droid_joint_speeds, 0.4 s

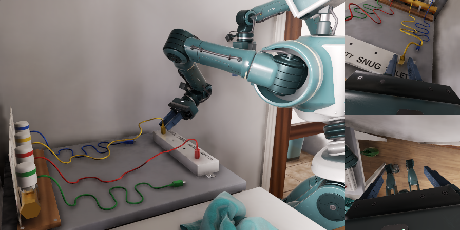R joints 147 26 -122 115 -44 72 -113, 342 -87 236, 0 0 -100, 0 -100 0, 110. L joints 105 19 -130 103 -103 106 -22, 455 254 67, 17 82 -54, 98 -21 -1, 28. Torso joints 314. Base. Camera -273 1049 418, 63 -72 -28, -75 -66 0

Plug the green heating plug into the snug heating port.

[0.00, 0.00, 0.00, 0.00, 0.00, 0.00, 0.00, 0.00, 0.34, 0.51, 0.28, 0.45, 0.26, -0.13, -0.24, 0.75, 0.000, 0.000, 0.000, 0.000]
